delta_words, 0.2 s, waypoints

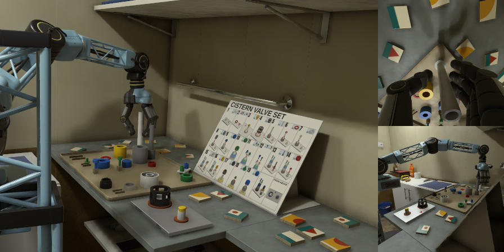R -183 349 1623, 10 99 -3, 97 -10 -21, 39, tips 0 -32 176, 30 30 178, 0 30 178, -30 30 178. Base. Camera 447, 1 19 98, 100 -6 0

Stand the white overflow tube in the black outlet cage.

R right 1 down 6 tipaway 0 open 1t500499499i500500500m500500500r500500500 B500500500
